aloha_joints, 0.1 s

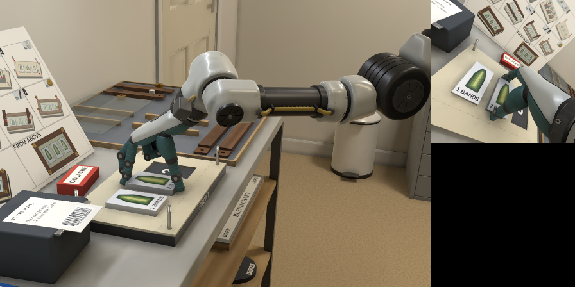R joints 39 10 55 -15 -63 39, 626 -387 37, 1 0 -100, 77 -64 1, 88, tips 15 -6 125, 23 97 127, 6 95 125, -10 42 56, -22 41 51. Torso joints 389. Base. Camera 875 440 434, -38 -85 -35, -92 40 3
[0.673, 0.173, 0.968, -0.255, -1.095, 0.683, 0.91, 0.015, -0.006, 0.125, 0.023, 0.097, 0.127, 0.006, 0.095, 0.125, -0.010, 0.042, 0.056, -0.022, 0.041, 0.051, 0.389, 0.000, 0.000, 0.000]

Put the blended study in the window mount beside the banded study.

[0.673, 0.173, 0.967, -0.256, -1.093, 0.684, 0.77, 0.015, -0.005, 0.125, 0.024, 0.097, 0.127, 0.006, 0.093, 0.125, -0.010, 0.043, 0.056, -0.021, 0.040, 0.052, 0.389, 0.000, 0.000, 0.000]
